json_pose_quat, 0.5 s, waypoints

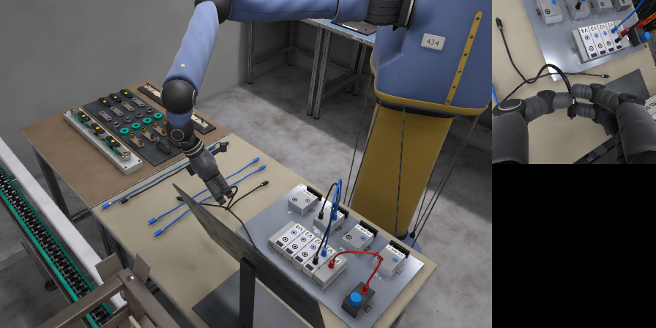R 710 -571 212, -6 46 -89, 78 58 25, 0, tips 0 -14 159, 15 5 160, -15 12 160. Base. Camera 1529 -246 1087, -73 -23 -65, -31 95 2
{"arm": {"position": [0.710, -0.571, 0.212], "rotation": [0.128, -0.412, -0.880, -0.200], "gripper": 0.000, "thumb": [0.000, -0.014, 0.159], "index": [0.015, 0.005, 0.160], "middle": [-0.015, 0.012, 0.160]}, "base": [0.000, 0.000, 0.000]}

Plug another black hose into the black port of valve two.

{"arm": {"position": [0.695, -0.417, 0.190], "rotation": [0.277, -0.541, -0.710, -0.356], "thumb": [0.000, 0.006, 0.145], "index": [0.015, -0.012, 0.149], "middle": [-0.015, -0.006, 0.150]}}
